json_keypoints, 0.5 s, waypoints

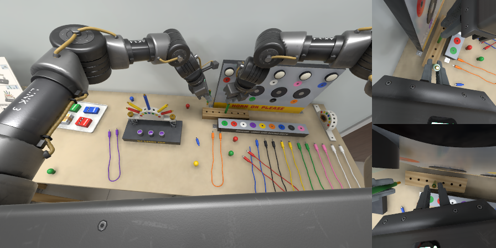R 567 -228 127, 26 6 -96, 24 -97 0, 20. L 575 -127 140, 3 -50 -87, -100 -6 0, 11. Base. Camera 120 -4 640, 54 -2 -84, -4 -100 0
{"right": {"points": [536.2, -236.0, 242.4, 562.5, -209.1, 126.8, 571.9, -247.7, 126.8]}, "left": {"points": [570.4, -67.2, 244.3, 559.0, -128.2, 140.4, 590.0, -126.2, 140.5]}, "base": [0.0, 0.0, 0.000]}

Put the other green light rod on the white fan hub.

{"right": {"points": [536.3, -235.6, 242.5, 562.6, -208.7, 126.9, 572.0, -247.4, 126.9]}, "left": {"points": [491.5, 84.9, 331.0, 478.4, 10.8, 237.0, 498.4, 10.4, 236.6]}, "base": [-0.1, 0.0, 0.000]}
